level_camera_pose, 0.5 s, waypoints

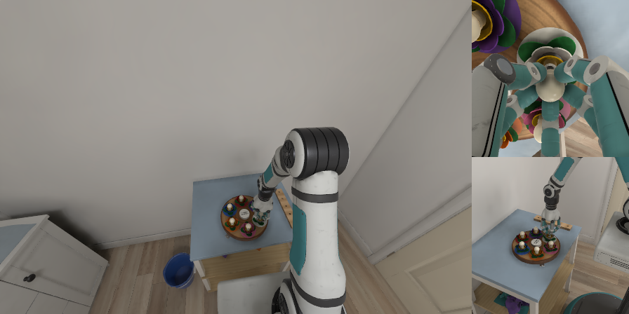R 139 786 471, 0 100 0, -14 0 -99, 24, tips 0 -20 146, 19 -6 146, 12 16 146, -12 16 146, -19 -6 147. Base. Camera 873, 0 63 77, 100 0 0
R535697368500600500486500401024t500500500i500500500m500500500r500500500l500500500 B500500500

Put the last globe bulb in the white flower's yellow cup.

R535699368500600500486500401008t500504498i495502497m496495497r504494497l506503497
